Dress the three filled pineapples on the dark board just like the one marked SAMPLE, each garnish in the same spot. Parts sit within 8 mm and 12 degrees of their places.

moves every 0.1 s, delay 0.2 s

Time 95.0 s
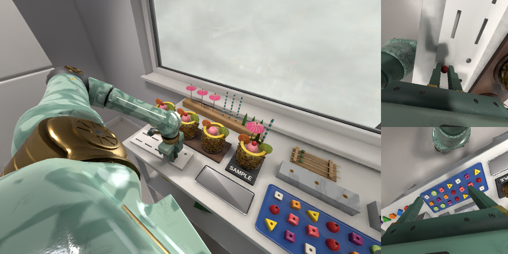C543 R586581241499600500437500578110e614526173 L479637341500600500551500586017e417544336 E552542

L505469501
L511459504
L521458509
L532462513499502500500
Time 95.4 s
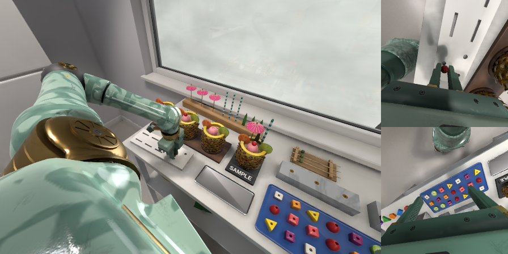C543 R586581241499600500437500578110e614526173 L480629341500600500551500586017e416541335 E552542

L540470516499503500500
L544476518500503500500e535522518
L546478519500503500500
L546479519500503500500
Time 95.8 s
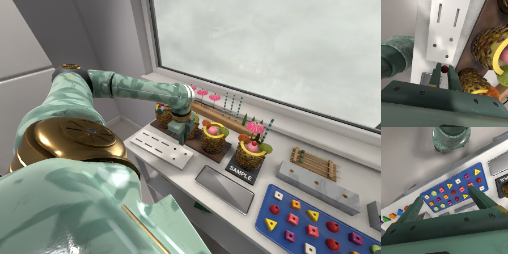C543 R586581241499600500437500578110e614526173 L495612348500600500554500584017e426547340 E552542

L544481518500502500500
L541482517501502500500
L531486512501502499500
L519491507
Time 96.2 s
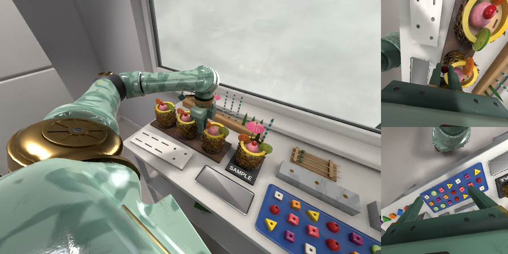C543 R586581241499600500437500578110e613526173 L514603356499600499557501582017e445552346 E552542

L508495503
L502498501
hold
hold
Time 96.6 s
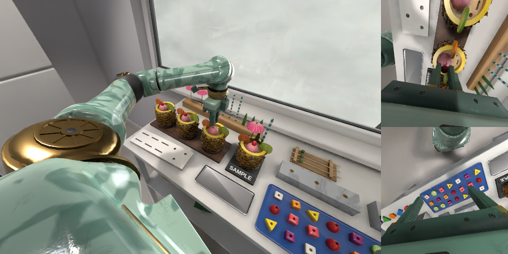C543 R586581241499600500437500578110e614526173 L522600359500600500558500581017e451552347 E552542

L499506500
L499512500
L499514500
L500512500500500500510
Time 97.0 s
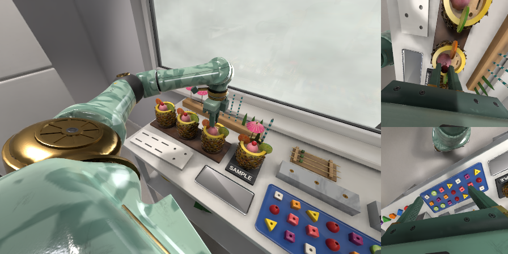C543 R586581241499600500437500578110e614526173 L521602360500600500558500581017e451553347 E552542

L500507499
hold
hold
hold
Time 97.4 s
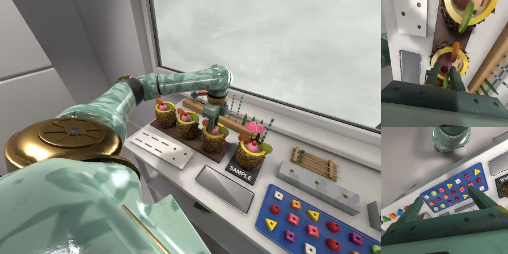C543 R586581241499600500437500578110e614526173 L521606359500600500558500581027e450555347 E552542

L500500500
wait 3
L499489500
L499479500500500500493
L500475499
L500477499
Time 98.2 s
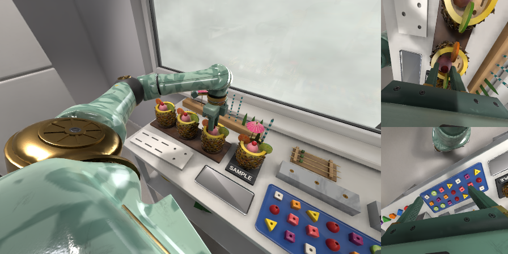C543 R586581241499600500437500578110e613526173 L521603360500600500558500581026e450553347 E552542

L499486500
hold
hold
hold
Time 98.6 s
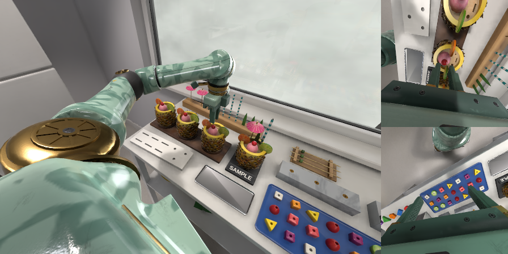C543 R586581241499600500437500578110e613526173 L521595360500600500558500581020e451550348 E552542

B502504496
B507513485
B513525471
B518535460
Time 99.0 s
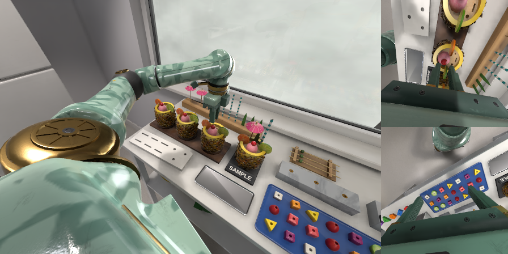C543 R586581241499600500437499578110e613526175 L521595360500600500558500581020e451550349 E552542

B520538457
B518534461
B513525472
B506512487
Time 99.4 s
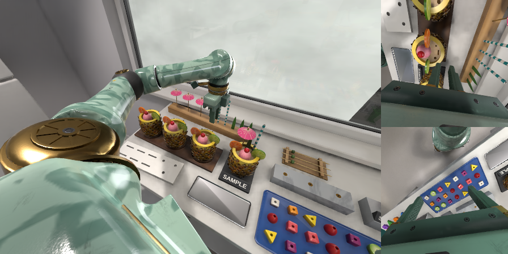C543 R586581241499600499437500578110e614526172 L521596359500600500558500581020e451550347 E552542

hold
hold
hold
hold
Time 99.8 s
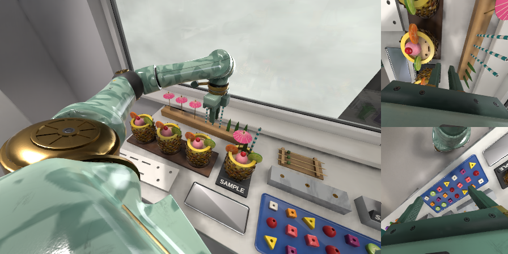C543 R586581241499600500437500578110e614526174 L521595360500600500558500581020e451550348 E552542

hold
L500499499
hold
hold
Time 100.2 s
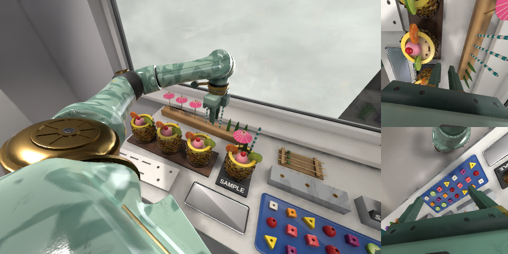C543 R586581241499600500437500578110e614526173 L521595360500600500558500581020e451550348 E552542

hold
L503497503
L507496506500499500500
L516503514500498500500
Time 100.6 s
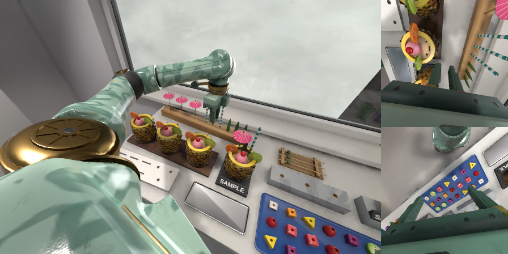C543 R586581241499600500437500578110e614526173 L522595360500600500558500581020e452550348 E552542

L525512523500497500500
L530516528500496500500
L532517529501496500500
L532516528501496499500
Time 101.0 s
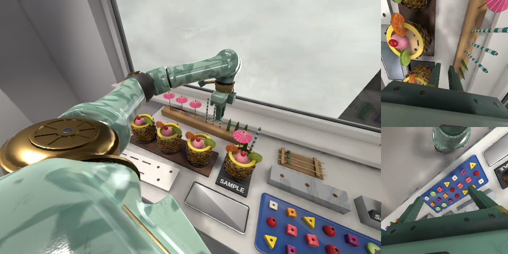C543 R586581241499600500437500578110e613526173 L532599369500600499554501584020e463553348 E552542

L529514526501496499500
L521510519501497500500
L513507512
L505503506
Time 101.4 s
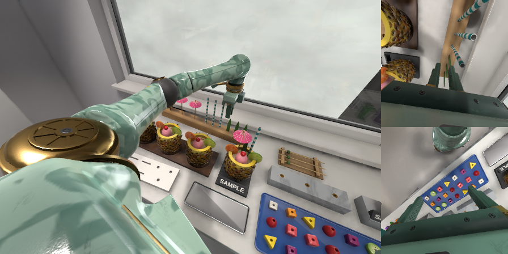C543 R586581241499600500437500578110e613526173 L543605380499600499550501587020e481555345 E552542

L501500502501499499500
hold
hold
L500505499
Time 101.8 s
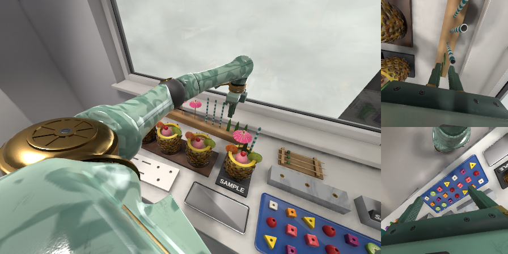C543 R586581241499600500437500578110e614526173 L545606381500600500549500587020e483555344 E552542

L500511499500501500500
L501519499
L501523500
L500520500
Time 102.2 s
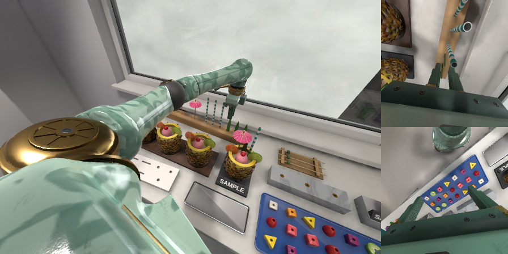C543 R586581241499600500437500578110e614526173 L545611381500600500550500587020e484557343 E552542

L500514500
hold
hold
L499499500
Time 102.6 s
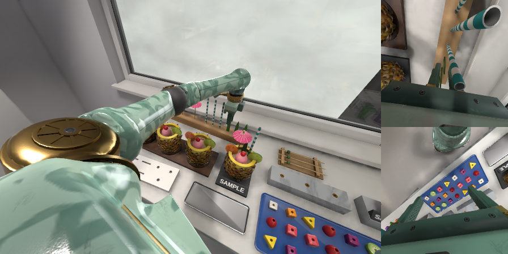C543 R586581241499600500437500578110e613526173 L545618381500600500550500587020e484560342 E552542

L499500500501501500480
hold
L500499499500500500500
hold
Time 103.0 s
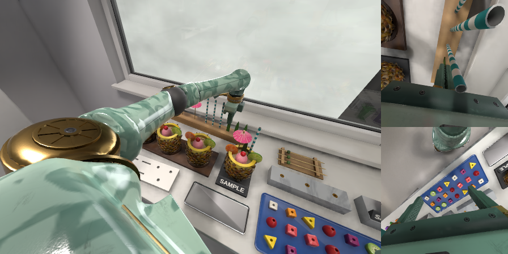C543 R586581241499600500437500578110e614526173 L545618381500600500550500586002e484560342 E552542

hold
hold
L499492500
L499482500
L499467500
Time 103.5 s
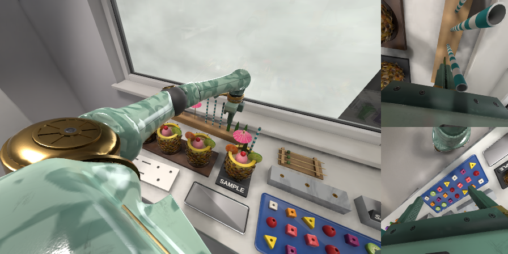C543 R586581241499600500437500578110e613526173 L545617381500600500550500586002e484560343 E552542

L498457497
L487460486500499500500
L474469474499498500500
L465475468499498500500
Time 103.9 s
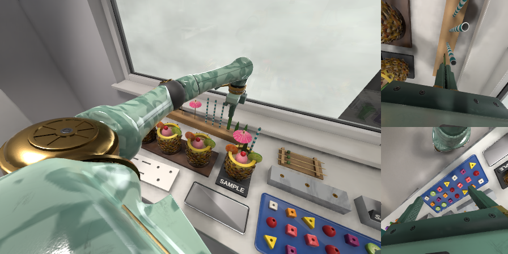C543 R586581241499600500437500578110e613526173 L545602380500600501550499587002e479554345 E552542

L463478465499498501500
L463480463
L464480463498498501500
L464483465498498501500
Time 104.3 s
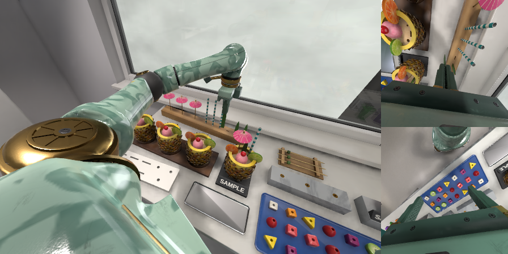C543 R586581241499600500437500578110e614526173 L532593368501600502548498588002e464551348 E552542

L465488467498498501500
L474497475
L484503484499499500500
L492504491
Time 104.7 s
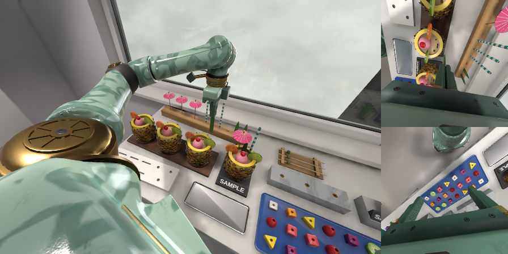C543 R586581241499600500437500578110e614526173 L517585353500600501545499589002e446545348 E552542

L497501497
hold
hold
hold
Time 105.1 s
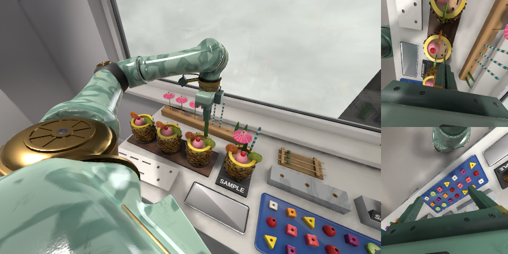C543 R586581241499600500437500578110e614526173 L513586349500600500544500590002e441544346 E552542

L497503502
L494506503
L493511504
L493515504
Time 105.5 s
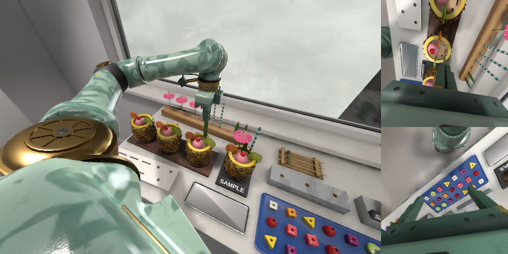C543 R586581241499600500437500578110e613526173 L512587350500600500544500590002e440545346 E552542

L496514502
L499511501
L500506500
hold
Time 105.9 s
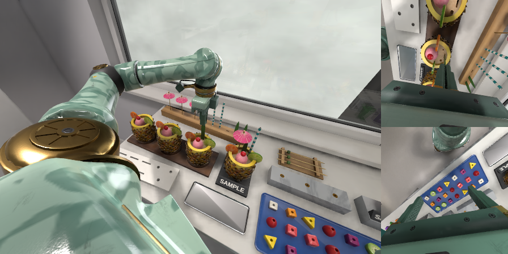C543 R586581241499600500437500578110e614526173 L510593351500600500544500590002e438546345 E552542

hold
L499504500
L500510500
L500516500
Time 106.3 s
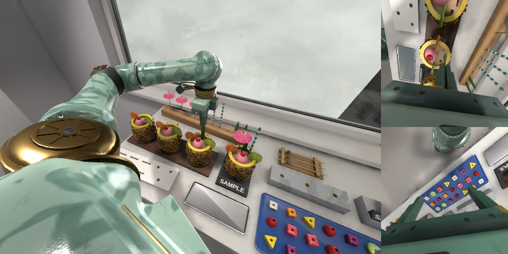C543 R586581241499600500437500578110e614526173 L510595351500600500544500590002e438547345 E552542

L500519500
L500517500
L500512500500500500513
L500506500
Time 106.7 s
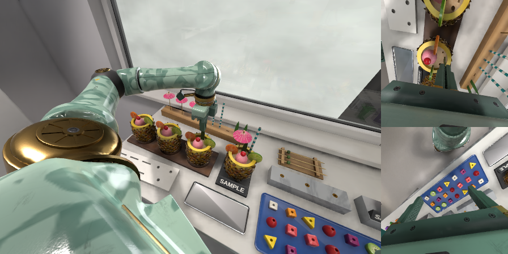C543 R586581241499600500437500578110e614526173 L510602351500600500544500590002e438549345 E552542

hold
hold
hold
hold
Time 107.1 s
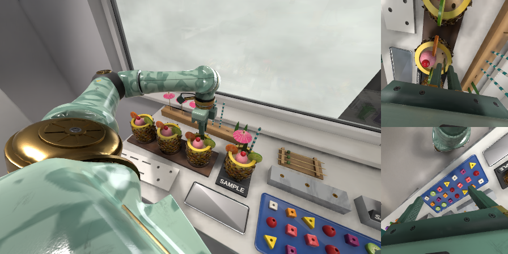C543 R586581241499600500437500578110e614526173 L510604351500600500544500590015e438550345 E552542

L499493499
L499484499
L499471499
L502463500500500500505
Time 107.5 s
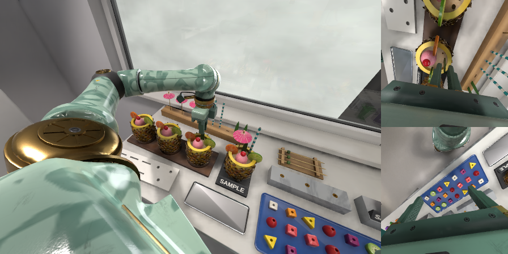C543 R586581241499600500437500578110e614526173 L510601351500600500544500590015e438549345 E552542

L512472507500501500500
L524488514
L534504520500501501500
L539515522500502501500
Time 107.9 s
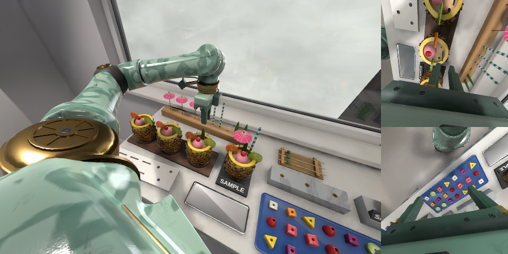C543 R586581241499600500437500578110e614526174 L515590354501600500545500589020e444546347 E552542

L541519523501502500500
L541519523501502499500
L541519523
L540519523501501499500
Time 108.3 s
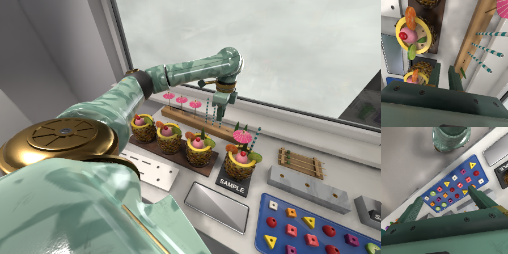C543 R586581241499600500437500578110e613526173 L532597364500600499548501588020e463552348 E552542

L539518522501502499500
L536517520
L526513515502501500500
L516508509
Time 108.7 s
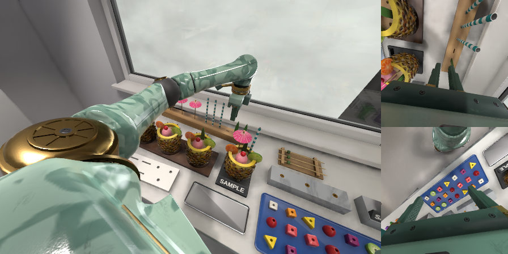C543 R586581241499600500437500578110e613526173 L547604372500600499549501587020e479555345 E552542

L508504505
L502501502
hold
hold
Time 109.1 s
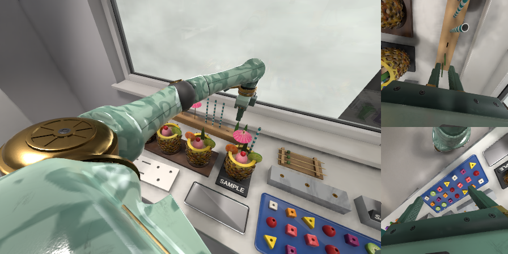C543 R586581241499600500437500578110e613526173 L554607376500600500550500587020e491555341 E552542

L500505500
L501510500
L501517499
L500522500
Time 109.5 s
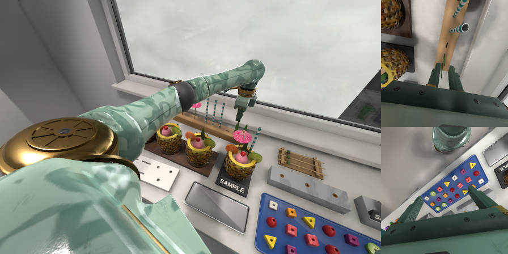C543 R586581241499600500437500578110e614526173 L554609376500600500550500587020e491556341 E552542

L500520500
L500513500
L500506500
L500501499
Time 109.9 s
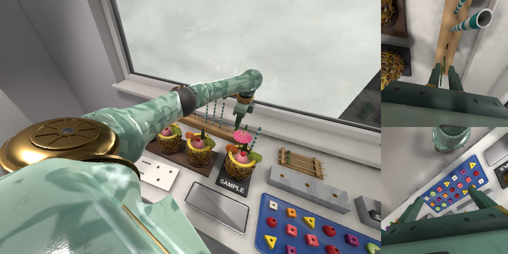C543 R586581241499600500437500578110e613526173 L554617376500600500550500587020e492560340 E552542

hold
L499500500500500500480
hold
hold
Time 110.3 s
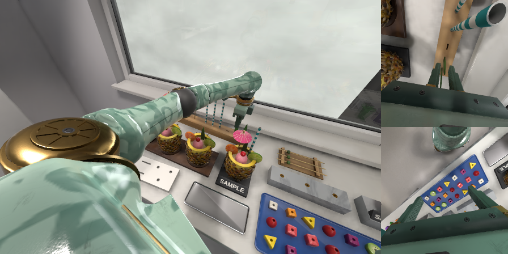C543 R586581241499600500437500578110e613526173 L554618376500600500550500587006e492560340 E552542

hold
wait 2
L500492499
L500483499
L499469500
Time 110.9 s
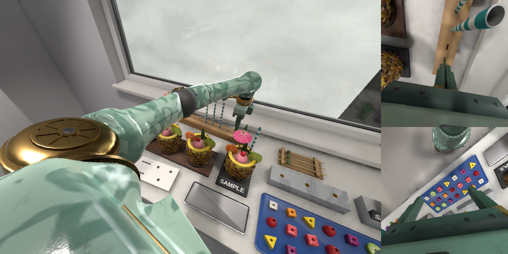C543 R586581241499600500437500578110e613526173 L554617376500600500550500587002e491560340 E552542

L497460499
L486461498
L472469496
L459478495499499500500
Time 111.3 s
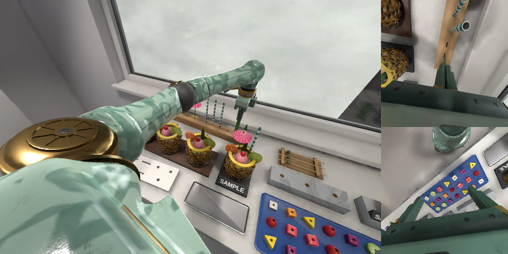C543 R586581241499600500437500578110e613526173 L553604376500600501550499587002e487554343 E552542

L452486493
L449489492499499500500
L449489492499498501500
L448489493
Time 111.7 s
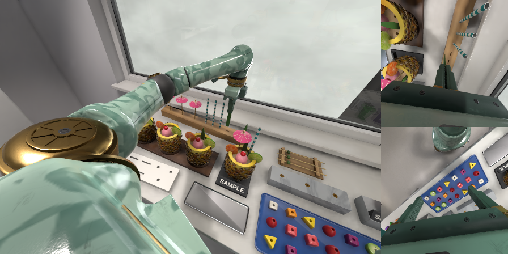C543 R586581241499600500437500578110e614526173 L536595374501600501549499587002e466552348 E552542

L448490493499499501500
L449489493499499500500
L449489492499499500500
L449490492499498500500
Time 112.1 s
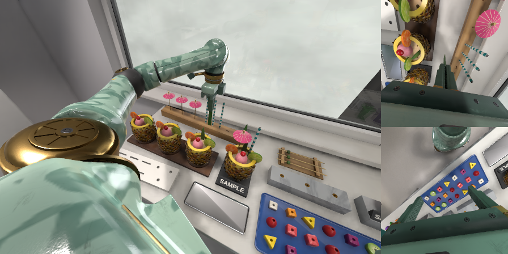C543 R586581241499600500437500578110e614526173 L513590371500600501547499588002e443547347 E552542

L449491493
L450495493499499501500
L454499494
L466502495
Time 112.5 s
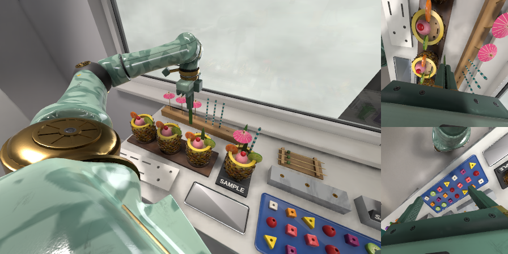C543 R586581241499600500437500578110e614526173 L492585367501600501545499589002e423540339 E552542

L479503497500499500500
L490502499
hold
hold
